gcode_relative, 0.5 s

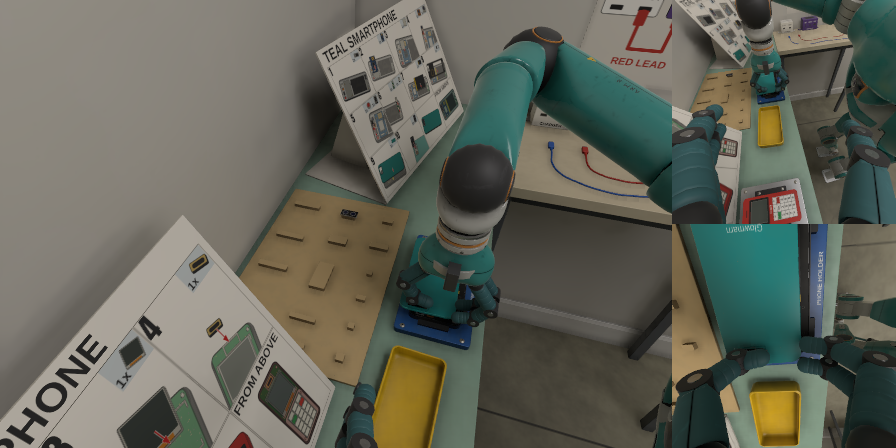R 399 -147 32, 0 -1 -100, -100 4 0, 27, tips 0 -23 129, 12 23 131, -12 21 130. L 387 122 217, -12 -85 -51, -97 20 -11, 126, tips 0 75 145, 12 -74 147, -12 -74 147. Camera 430 236 536, 23 -69 -68, -95 -30 -2

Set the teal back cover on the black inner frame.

T1 G91 G1 X-11.2 Y-0.5 Z-6.0 A-2.4 B-1.0 C-0.5 S12.7
T1 M100 (thumb) 0.0 -1.0 0.1
T1 M100 (index) 0.0 1.0 0.3
